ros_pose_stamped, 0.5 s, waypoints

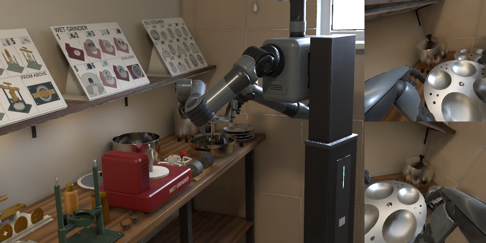R 444 -26 962, 17 28 -94, 77 -63 -5, 43, tips 14 3 123, 27 90 125, 6 35 77, -13 40 67. L 535 130 962, -15 -30 -94, -93 35 4, 43, tips 13 -3 123, 27 -89 125, 6 -35 77, -13 -40 67. Base. Camera -1095 1672 1473, 72 -65 -22, -68 -74 -4
right_pose: {position: {x: 0.4438, y: -0.0257, z: 0.9621}, orientation: {x: -0.892, y: -0.420, z: -0.138, w: 0.093}}
right_gripper: {position: 0.0425}
right_thumb: {thumb_x: 0.0143, thumb_y: 0.0035, thumb_z: 0.1232}
right_index: {index_x: 0.0275, index_y: 0.0899, index_z: 0.1248}
right_middle: {middle_x: 0.0056, middle_y: 0.0351, middle_z: 0.0766}
right_ring: {ring_x: -0.0131, ring_y: 0.0404, ring_z: 0.0667}
left_pose: {position: {x: 0.5353, y: 0.1301, z: 0.9625}, orientation: {x: 0.563, y: -0.808, z: 0.082, w: 0.152}}
left_gripper: {position: 0.0428}
left_thumb: {thumb_x: 0.0135, thumb_y: -0.0027, thumb_z: 0.1230}
left_index: {index_x: 0.0274, index_y: -0.0889, index_z: 0.1250}
left_middle: {middle_x: 0.0056, middle_y: -0.0349, middle_z: 0.0766}
left_ring: {ring_x: -0.0131, ring_y: -0.0402, ring_z: 0.0672}
base: {forward: 0.0000, left: 0.0000, turn_left: 0.000}

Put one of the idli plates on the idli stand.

right_pose: {position: {x: 0.4438, y: -0.0228, z: 0.8955}, orientation: {x: -0.892, y: -0.421, z: -0.139, w: 0.094}}
right_gripper: {position: 0.0420}
right_thumb: {thumb_x: 0.0164, thumb_y: 0.0038, thumb_z: 0.1238}
right_index: {index_x: 0.0273, index_y: 0.0889, index_z: 0.1251}
right_middle: {middle_x: 0.0056, middle_y: 0.0347, middle_z: 0.0761}
right_ring: {ring_x: -0.0132, ring_y: 0.0404, ring_z: 0.0668}
left_pose: {position: {x: 0.5328, y: 0.1291, z: 0.8942}, orientation: {x: 0.563, y: -0.808, z: 0.083, w: 0.154}}
left_gripper: {position: 0.0420}
left_thumb: {thumb_x: 0.0170, thumb_y: -0.0038, thumb_z: 0.1238}
left_index: {index_x: 0.0275, index_y: -0.0884, index_z: 0.1248}
left_middle: {middle_x: 0.0056, middle_y: -0.0349, middle_z: 0.0767}
left_ring: {ring_x: -0.0131, ring_y: -0.0406, ring_z: 0.0667}
base: {forward: 0.0000, left: 0.0000, turn_left: 0.001}
